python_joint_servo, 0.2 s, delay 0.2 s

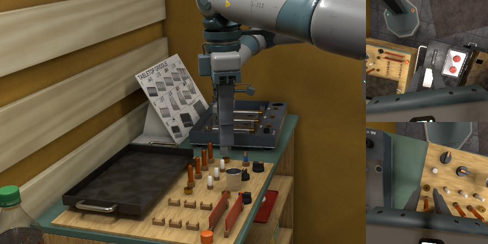R joints 75 62 -94 122 -105 80 -100, 482 -326 919, 0 0 -100, 31 95 0, 40. L joints 113 56 -97 110 106 -97 54, 542 329 1199, 0 0 -100, 0 100 0, 28. Torso joints 795. Base. Camera 629 1234 1528, -1 -95 -31, -100 3 -6
right.servo_j([1.312, 1.077, -1.635, 2.128, -1.841, 1.389, -1.751])
right.gripper.move(0.040)
left.servo_j([1.974, 0.983, -1.698, 1.919, 1.847, -1.693, 0.938])
left.gripper.move(0.028)
torso.move(0.795)
base.move(0.000, 0.000, 0.000)

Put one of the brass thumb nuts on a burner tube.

right.servo_j([1.292, 1.074, -1.643, 2.115, -1.861, 1.371, -1.755])
